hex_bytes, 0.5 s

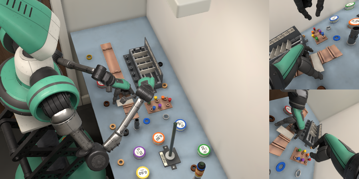R 61 1393 1016, 30 94 18, -21 -12 97, 6, tips 15 32 124, 15 62 126, 7 44 74, -10 40 66, -21 39 60. L -53 1512 1059, 6 98 -20, -95 0 -31, 66, tips 15 9 124, 15 -102 125, 6 -43 74, -10 -40 66, -21 -39 60. Base. Camera 1540, 0 80 60, 100 0 0

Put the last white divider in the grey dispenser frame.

800800800800800800F168008008008008008008008008008008008008008008007EF7FE86380080080052A8007D28077FF82C806800800800800800800800800800800800800
